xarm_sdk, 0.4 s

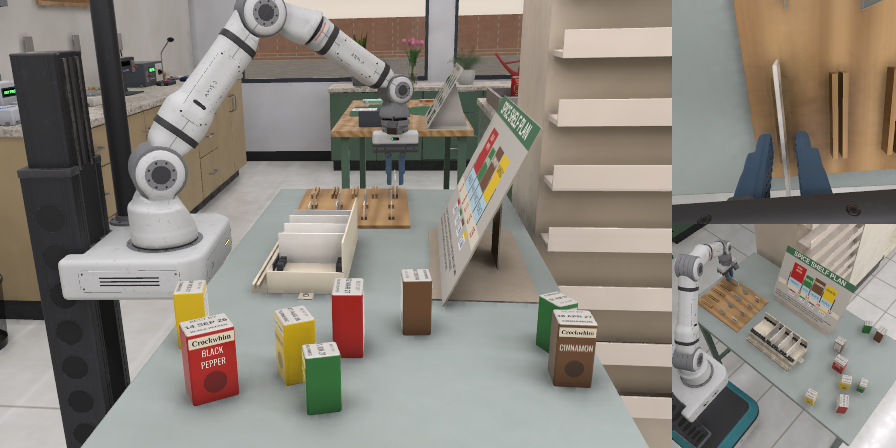R 581 238 44, 0 -1 -100, -100 4 0, 18. Base. Camera 509 -1327 418, -5 95 -30, 100 4 -2
arm.set_servo_cartesian([581.3, 237.7, 44.2, -180.0, -0.3, -92.2])
arm.set_gripper_position(140)
base.move(0.0, 0.0, 0.0)

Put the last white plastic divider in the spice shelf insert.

arm.set_servo_cartesian([581.1, 237.5, 44.3, -180.0, -0.3, -92.2])
arm.set_gripper_position(1)
